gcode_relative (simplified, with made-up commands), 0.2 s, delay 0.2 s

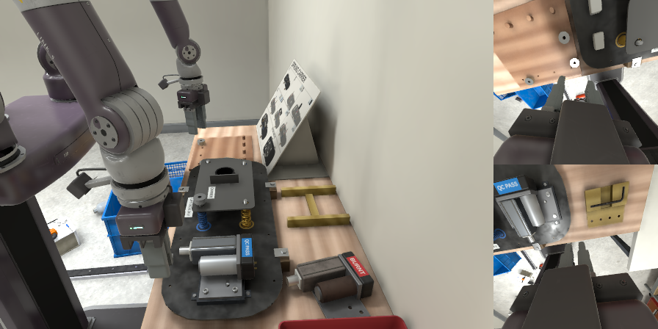R 376 -336 140, 0 0 -100, 1 -100 0, 13. L 362 249 114, 0 -2 -100, -42 -91 1, 41. Base. Camera 512 -696 497, -1 88 -48, 100 -2 -5

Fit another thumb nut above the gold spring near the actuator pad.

T2 G91 G1 X-5.1 Y46.0 Z-8.3 A-0.2 B0.0 C5.4 S40.7
